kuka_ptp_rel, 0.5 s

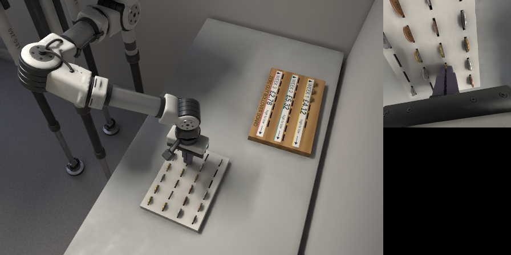R joints 86 105 -107 121 -85 68 115, 602 -201 35, 0 0 -100, -99 -12 0, 2. Torso joints 609. Base. Camera 897 -682 978, -30 51 -81, 86 51 0

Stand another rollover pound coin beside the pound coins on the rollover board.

PTP_REL {A1 -0.74, A2 2.44, A3 3.84, A4 0.22, A5 4.06, A6 2.14, A7 0.54}
GRIP(0.0)
